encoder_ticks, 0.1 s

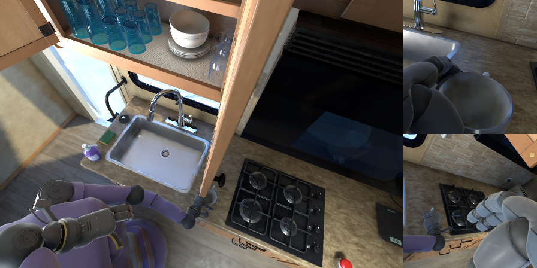R joints 145 1 -68 83 -76 113 -92, 283 45 600, 0 0 -100, 100 0 0, 83, tips 17 -11 104, 26 92 107, 7 92 107. L joints 55 -5 -64 52 -15 -84 153, 652 67 76, 74 -13 -66, -17 -99 1, 83, tips 17 17 101, 26 -101 101, 7 -101 101. Torso joints 422. Camera 454 -79 1165, 26 44 -86, 92 -39 7
3703,2060,1274,2993,1181,3336,999,83,17,-11,104,26,92,107,7,92,107,2674,1988,1322,2637,1878,1098,3788,83,17,17,101,26,-101,101,7,-101,101,422

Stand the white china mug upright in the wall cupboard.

3703,2060,1274,2993,1181,3336,999,83,17,-11,104,26,92,107,7,92,107,2674,1987,1322,2636,1878,1098,3788,83,17,5,105,26,-89,104,7,-95,103,422
